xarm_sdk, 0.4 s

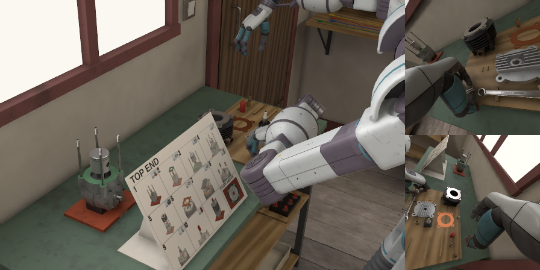R 577 -706 274, 0 0 -100, 65 76 0, 56, tips 21 20 153, 30 96 154, 6 96 155. L 431 -358 12, 4 1 -100, -96 -28 -5, 12, tips 24 -35 133, 26 -81 135, 9 -55 93. Base. Camera 178 1207 1038, 25 -82 -51, -95 -31 3
right.set_servo_cartesian([577.3, -705.8, 274.4, 180.0, -0.1, 139.7])
right.set_gripper_position(402)
right.move_thumb(21.4, 19.6, 153.0)
right.move_index(30.1, 96.1, 154.2)
right.move_middle(5.7, 96.5, 154.6)
left.set_servo_cartesian([430.8, -358.1, 12.2, -177.4, 0.1, -73.8])
left.set_gripper_position(86)
left.move_thumb(24.3, -35.2, 133.4)
left.move_index(26.0, -80.8, 135.0)
left.move_middle(8.6, -54.5, 93.3)
base.move(0.0, 0.0, 0.0)

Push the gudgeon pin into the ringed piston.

right.move_thumb(21.6, 19.5, 153.0)
right.move_index(30.0, 96.2, 154.2)
right.move_middle(5.7, 96.3, 155.1)
left.set_servo_cartesian([430.9, -358.1, 10.9, -177.4, 0.1, -73.8])
left.set_gripper_position(37)
left.move_thumb(24.3, -40.2, 133.4)
left.move_index(27.0, -75.8, 135.0)
left.move_middle(7.8, -54.6, 92.9)
base.move(0.0, 0.1, 0.0)
